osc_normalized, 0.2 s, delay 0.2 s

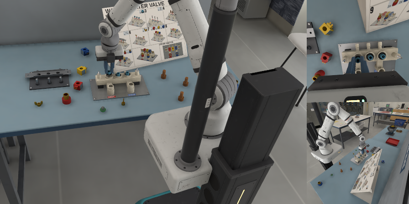R 495 246 83, 10 0 -99, -12 -99 -1, 14. Base. Camera -607 564 893, 68 -34 -65, -38 -92 9

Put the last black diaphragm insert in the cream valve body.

[0.005, 0.004, -0.024, 0.000, 0.000, 0.000, 1.00, 0.000, 0.000, 0.000]
